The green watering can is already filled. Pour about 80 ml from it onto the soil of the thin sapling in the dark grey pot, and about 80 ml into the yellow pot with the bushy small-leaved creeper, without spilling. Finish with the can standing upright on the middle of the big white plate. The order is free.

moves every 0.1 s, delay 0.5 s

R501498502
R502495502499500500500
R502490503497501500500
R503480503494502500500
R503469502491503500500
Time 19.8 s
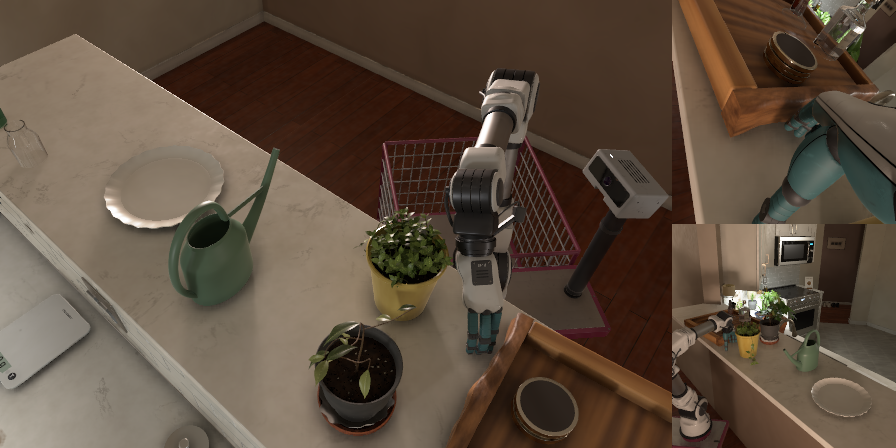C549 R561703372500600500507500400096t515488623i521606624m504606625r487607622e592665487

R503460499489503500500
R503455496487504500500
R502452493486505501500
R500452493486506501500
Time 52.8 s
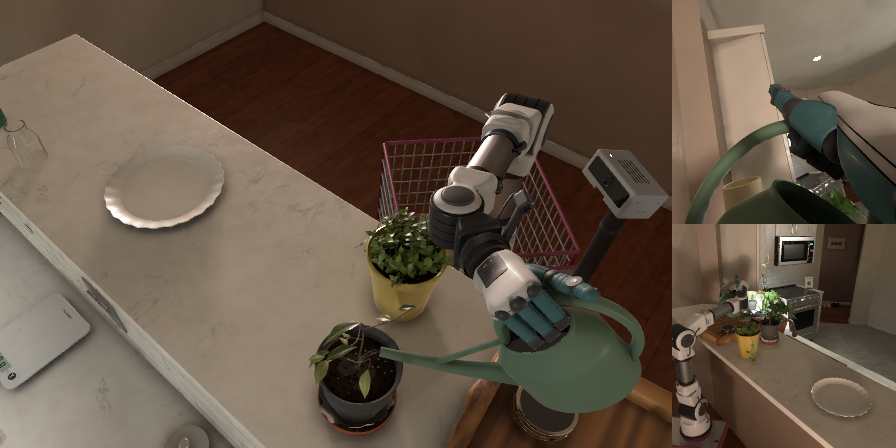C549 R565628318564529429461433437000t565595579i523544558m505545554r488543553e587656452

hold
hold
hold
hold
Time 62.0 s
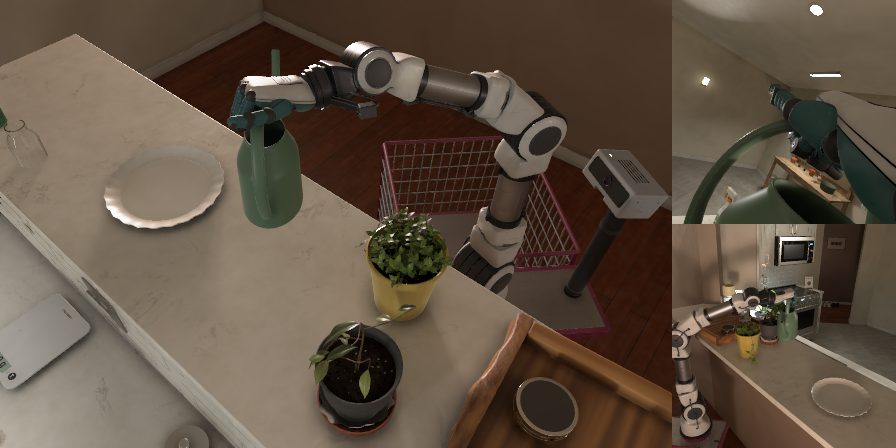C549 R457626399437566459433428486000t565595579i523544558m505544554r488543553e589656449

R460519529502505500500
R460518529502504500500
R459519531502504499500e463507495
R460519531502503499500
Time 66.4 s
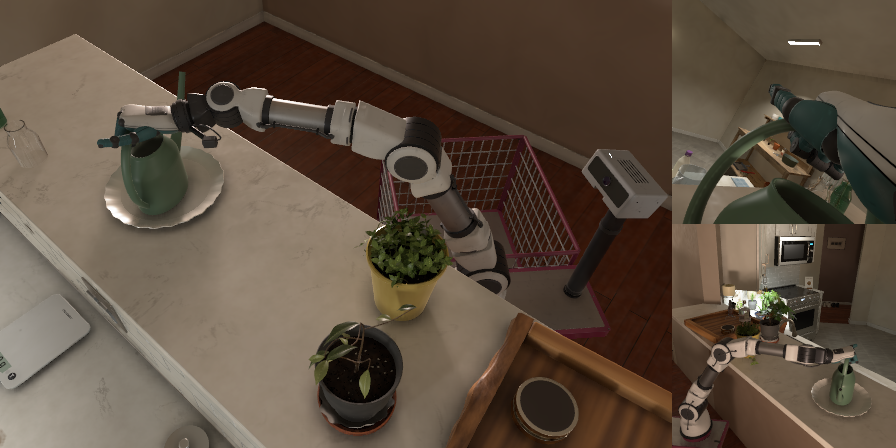C549 R391670445432570477431429489000t565595579i523544559m505544555r488542554e537669448

Ri501510503m500512504r499509502
hold
R501498502t500499500
R500495502499500502500t497501500
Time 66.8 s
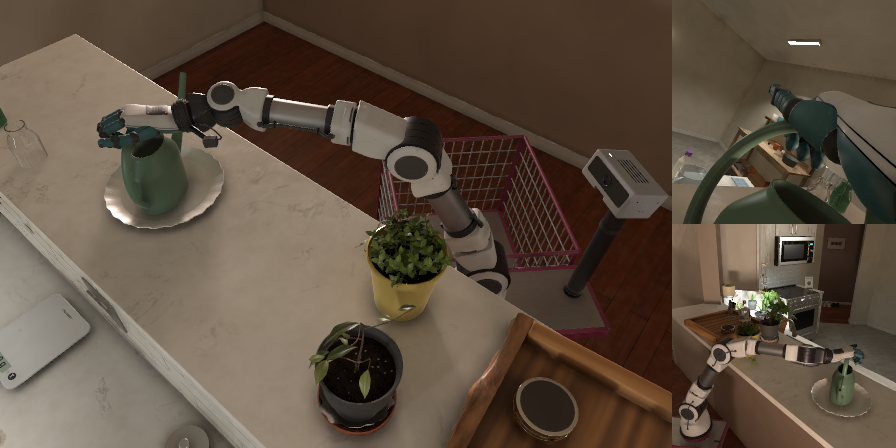C549 R391670445432570477430429489000t565595579i522573603m505576609r487573605e537669448

R500490501499500503500t498501500
R500483501498500504500t500500499
R500476500498499506500t501499500
R499470501497500508500
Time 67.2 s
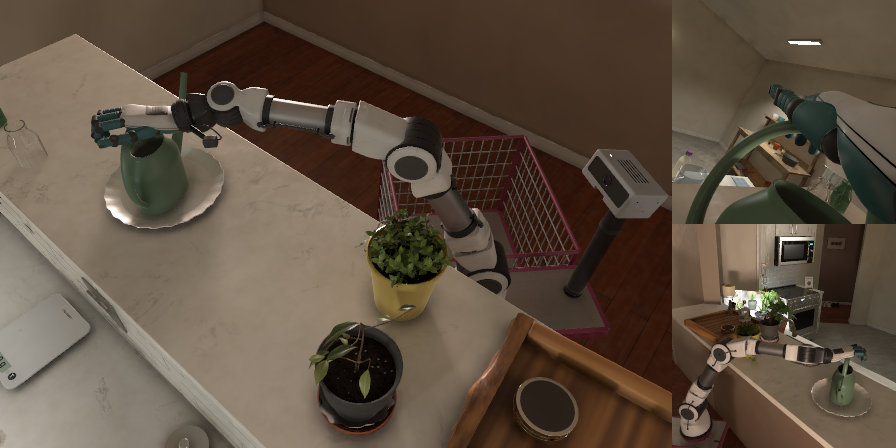C549 R391670445432570477430429489000t565596580i523580605m505584611r486578606e537669448

R502465501497500509500
R509462502496500510500
R518466503497500509500
R528479504498500505500
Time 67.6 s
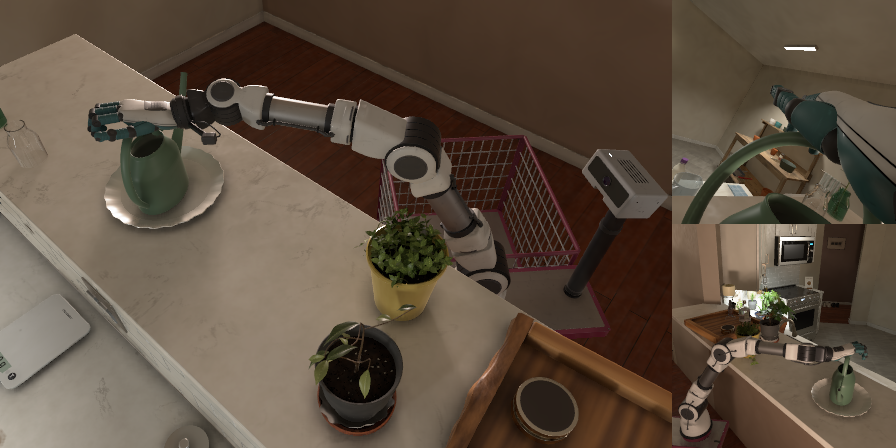C549 R390664445429566475435425490000t563596580i523580605m505584611r486578605e537670449

R533491505499500502500
R530497505
R523499504
R516500503
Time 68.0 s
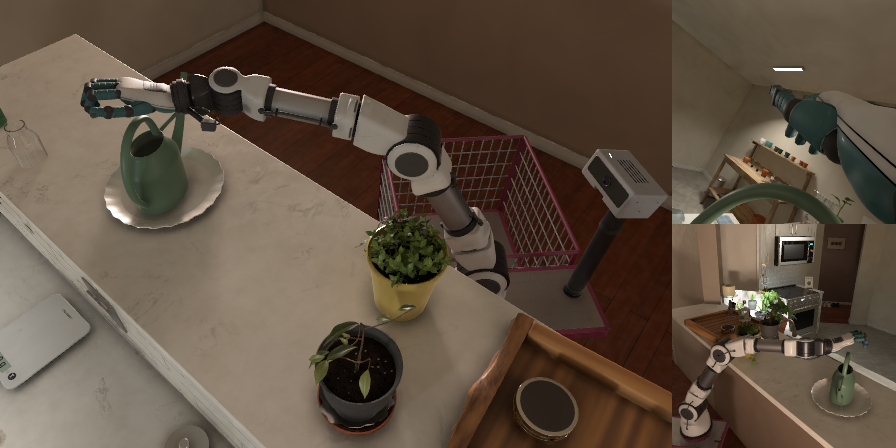C549 R394649445420554473445416494000t564595580i523580605m505584611r486578605e540668450

R510499502
hold
R503498502
hold
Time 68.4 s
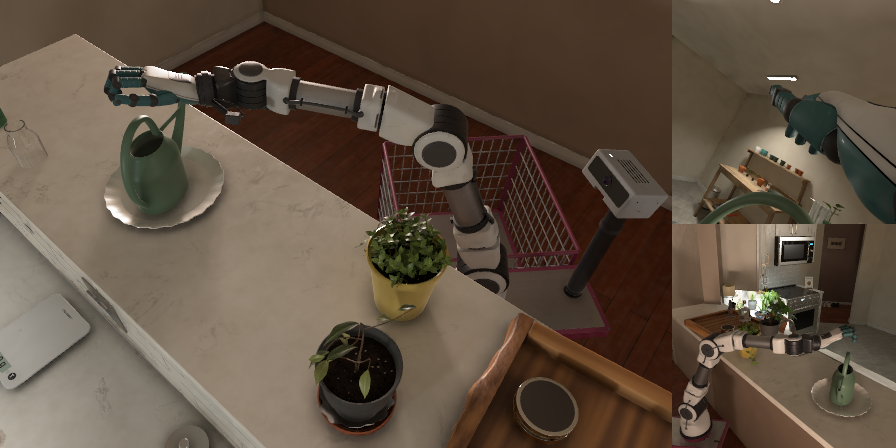C549 R404648446420553472446416495000t564595580i523580605m505584611r486578605e552663450

hold
hold
R501498501
hold
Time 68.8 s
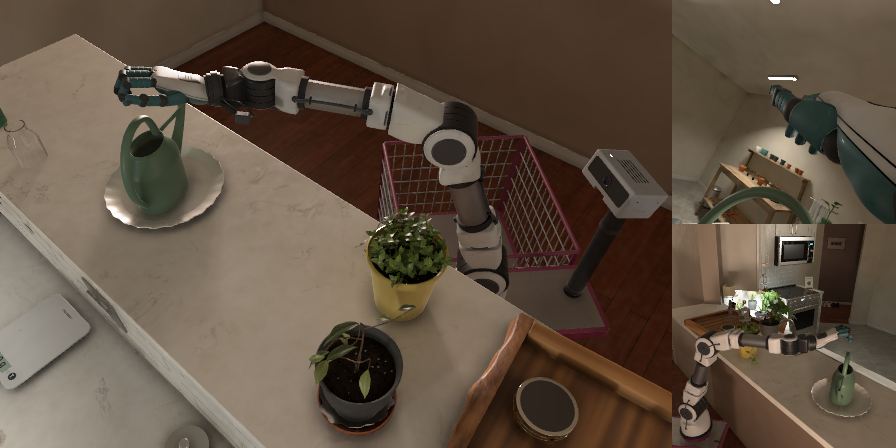C549 R406648447420553472446416494000t564595580i523580605m505584611r486578605e554662450

hold
hold
hold
hold
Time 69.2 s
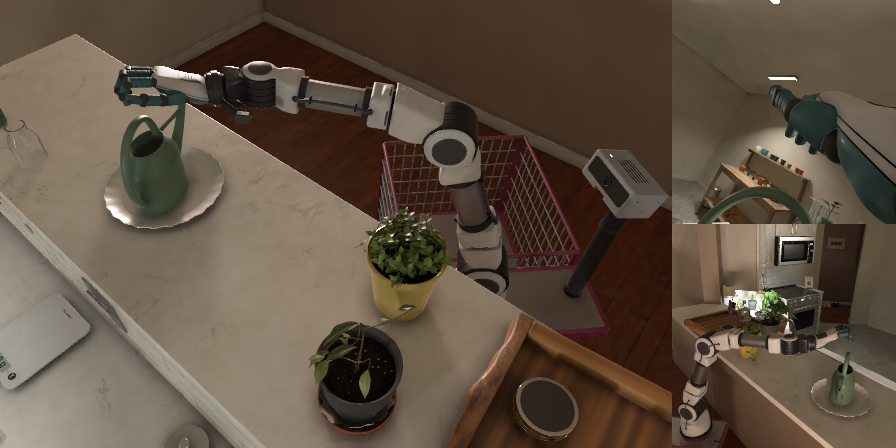C549 R406648447420553472446416494000t564595580i523580605m505584611r486578605e554662450

hold
hold
hold
hold
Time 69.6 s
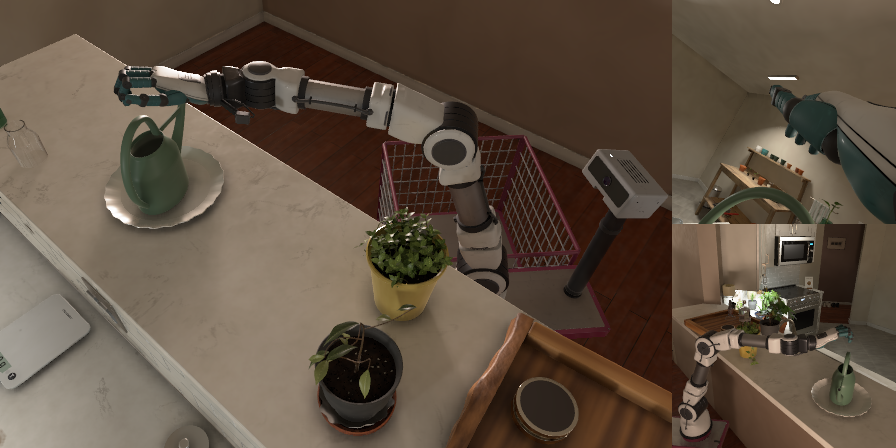C549 R406648446420553472446416494000t564595580i523580605m505584611r486578605e554662450

hold
hold
hold
hold
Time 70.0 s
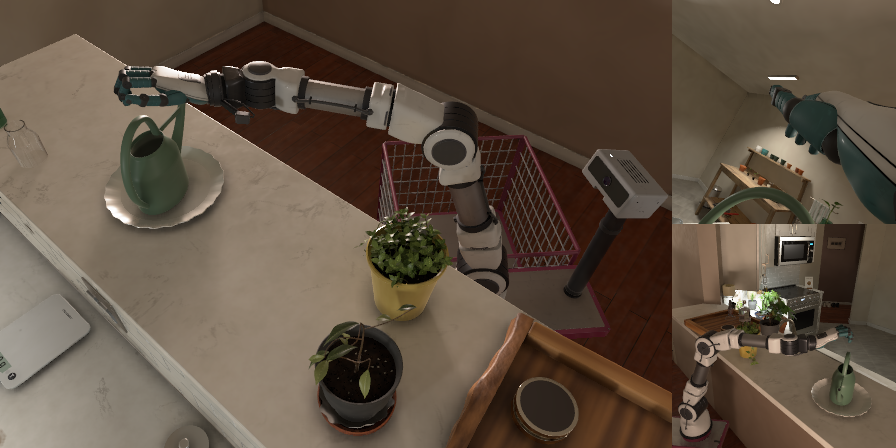C549 R406648446420553472446416494000t564595580i523580605m505584611r486578605e554662450

hold
hold
hold
hold
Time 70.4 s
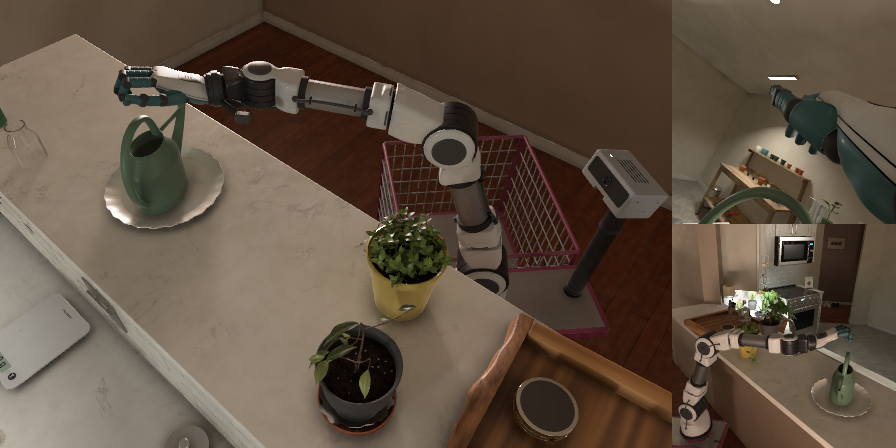C549 R406648446420553472446416494000t564595580i523580605m505584611r486578605e554662450

done
